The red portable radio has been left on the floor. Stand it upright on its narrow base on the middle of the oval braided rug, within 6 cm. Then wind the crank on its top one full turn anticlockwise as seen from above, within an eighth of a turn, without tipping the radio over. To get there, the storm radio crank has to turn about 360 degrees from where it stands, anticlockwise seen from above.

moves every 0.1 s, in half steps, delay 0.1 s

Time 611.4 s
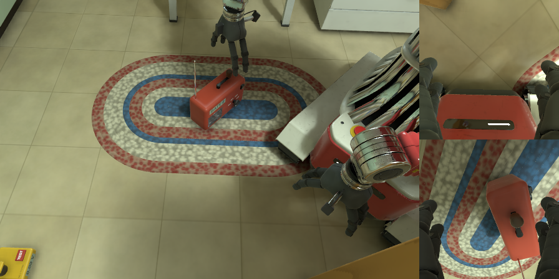C558 R519668436500600500546500411126t519426647i518574647m482574647r482426647e542539471 L571661310500600500432500573126t518574647i518426647m482426647r482574647e652606317

R497528509
R490514521500500500500
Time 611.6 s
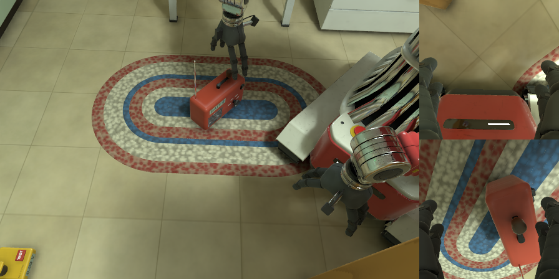C558 R518671436501600500547499412126t519426647i518574647m482574647r482426647e542543470 L571661310500600500432500573126t518574647i518426647m482426647r482574647e652606317

R482508531
R474506536
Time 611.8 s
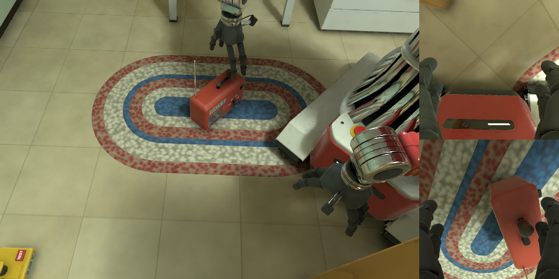C558 R517672438500600500547500412126t519426647i518574647m482574647r482426647e542543470 L571661310500600500432500573126t518574647i518426647m482426647r482574647e652606317

R461506535
R449504531e469484489
